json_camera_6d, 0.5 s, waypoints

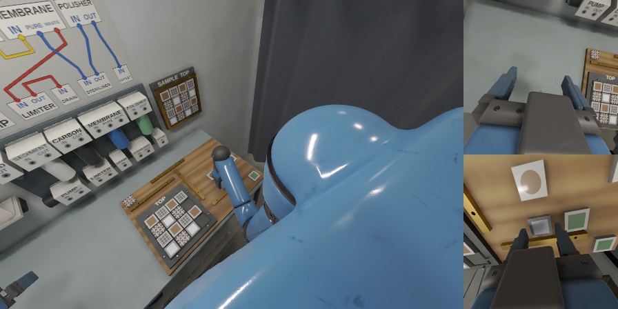R -43 140 874, 0 63 77, 69 -56 46, 56. L -562 353 424, -44 19 88, 68 -57 46, 94. Base. Camera 820, 0 -63 -77
{"right": {"position": [-0.043, 0.140, 0.874], "rotation": [-0.727, -0.529, 0.438, 0.687, -0.565, 0.458], "gripper": 0.056}, "left": {"position": [-0.562, 0.353, 0.424], "rotation": [-0.589, -0.798, -0.127, 0.677, -0.572, 0.463], "gripper": 0.094}, "base": [0.000, 0.000, 0.000]}

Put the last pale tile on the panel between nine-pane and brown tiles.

{"right": {"position": [-0.044, 0.151, 0.889], "rotation": [-0.727, -0.529, 0.438, 0.687, -0.564, 0.458], "gripper": 0.056}, "left": {"position": [-0.562, 0.353, 0.424], "rotation": [-0.589, -0.798, -0.127, 0.677, -0.572, 0.463], "gripper": 0.094}, "base": [0.000, 0.000, 0.001]}
